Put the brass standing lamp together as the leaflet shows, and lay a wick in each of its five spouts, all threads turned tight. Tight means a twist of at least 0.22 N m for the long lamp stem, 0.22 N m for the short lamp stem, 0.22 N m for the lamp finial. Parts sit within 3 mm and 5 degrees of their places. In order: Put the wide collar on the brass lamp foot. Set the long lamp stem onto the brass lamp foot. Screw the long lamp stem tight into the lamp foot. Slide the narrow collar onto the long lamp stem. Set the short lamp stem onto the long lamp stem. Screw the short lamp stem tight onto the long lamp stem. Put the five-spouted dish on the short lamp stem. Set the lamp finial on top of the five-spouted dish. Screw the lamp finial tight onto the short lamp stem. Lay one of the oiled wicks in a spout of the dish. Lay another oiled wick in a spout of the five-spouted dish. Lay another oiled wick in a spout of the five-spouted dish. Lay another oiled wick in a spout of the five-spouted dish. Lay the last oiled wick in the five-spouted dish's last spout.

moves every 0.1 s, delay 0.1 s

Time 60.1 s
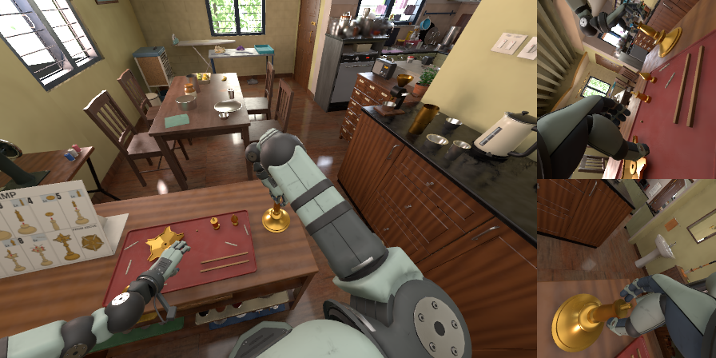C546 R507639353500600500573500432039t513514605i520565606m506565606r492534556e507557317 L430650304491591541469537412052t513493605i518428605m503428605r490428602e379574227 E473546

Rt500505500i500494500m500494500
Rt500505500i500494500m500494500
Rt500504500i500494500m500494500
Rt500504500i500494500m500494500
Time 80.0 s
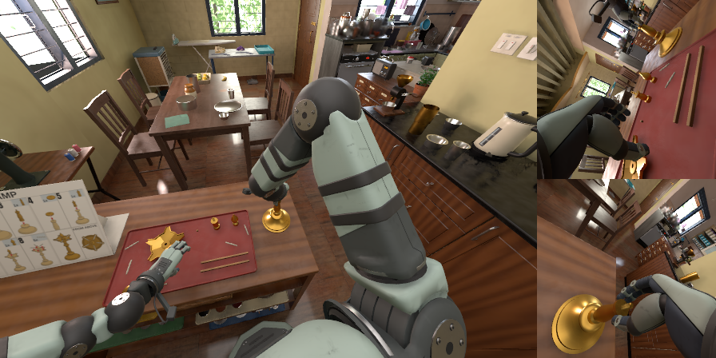C546 R507640353500600500539500592023t508521604i521555605m505558605r492536546e520531309 L430650304491591541469537412052t513493605i518428605m503428605r490428602e379575227 E473546

Rt500499500
Rt500496500i500503499m500504500
R501500499t502492501i500509500m500508500r500499504
Rt503494501i499510500m500506500r500498506
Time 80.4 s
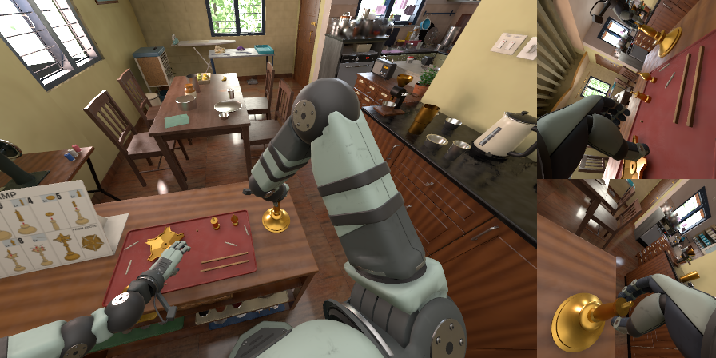C546 R507640353500600500539500592028t509518604i521558605m505560605r492536547e520531309 L430650304491591541469537412052t513493605i518428605m503428605r490428602e379575227 E473546

Ri499506500r500498507
Rt502499500i499501500
Rr500500503
Ri500499500
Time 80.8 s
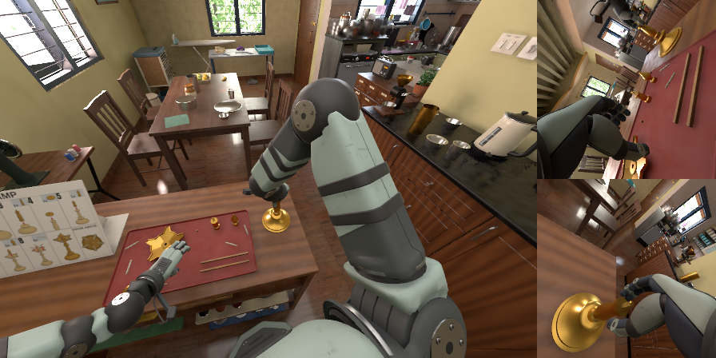C546 R507640353500600499539500592039t512514604i520565605m505565605r492534555e520531309 L430650304491591541469537412052t513493605i518428605m503428605r490428602e379575227 E473546

Rt501500500
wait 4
R501500500
hold
hold
hold
R501497500
R501495500t500501500i500498500m500498500
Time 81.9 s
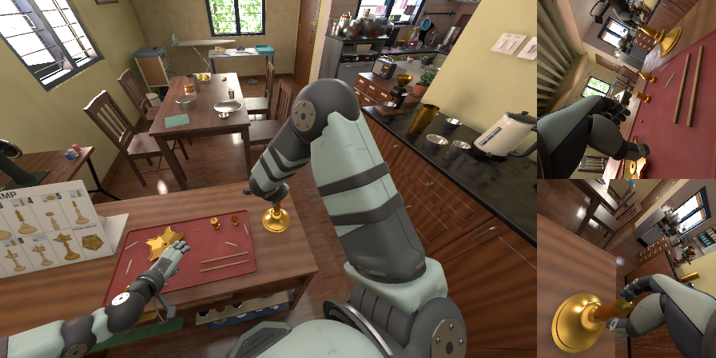C546 R507640353501600499539500592039t513514604i520565605m505565605r492534555e520531309 L430650304491591541469537412052t513493605i518428605m503428605r490428602e379575227 E473546

Rt500505500i500495500m500495500
R501498499m500495500
Rt500504500i500495500m500495500
Rt500504500i500495500m500494500
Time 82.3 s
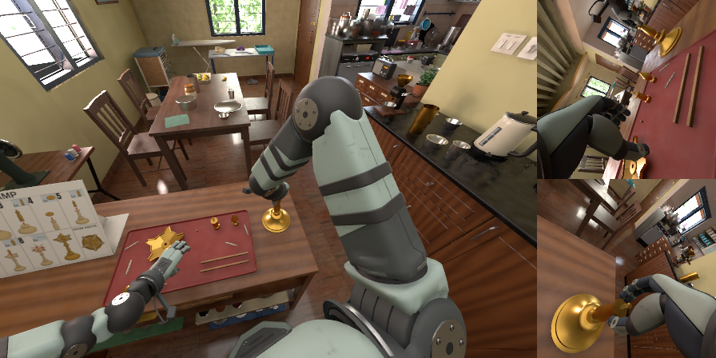C546 R507639354500600499539500592030t513517604i520560605m505560605r492534555e520530309 L430650304491591541469537412052t513493605i518428605m503428605r490428602e379575227 E473546

Rt500504500i500495500m500494500
Rt500504500i500495500m500494500
Rt500499500i500495500m500500499
Rt500506499i500497499m500496498
Rt502519495i499492497m499490496r500500498
Rt503529489i498488495m499486494
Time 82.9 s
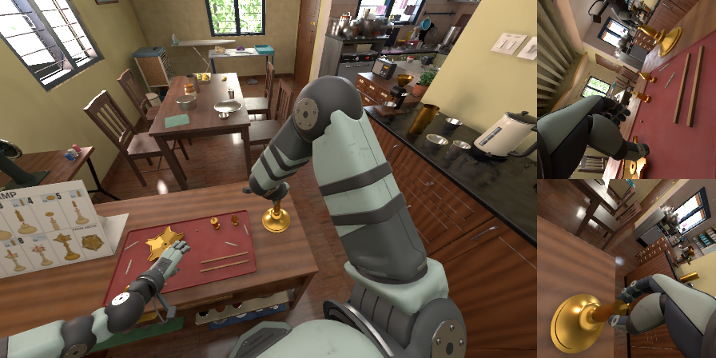C546 R507639354500600499539500592023t513520604i520555605m506556605r492534555e520530309 L430650304491591541469537412052t513493605i518428605m503428605r490428602e379575227 E473546

Rt502523493i498490497m499489496r500500498
R501499499500501501500i498489497m500488496r500500498
R501499499500508501500t502522493r500500498
R501500499500516500500t502523492m500488495r500500498
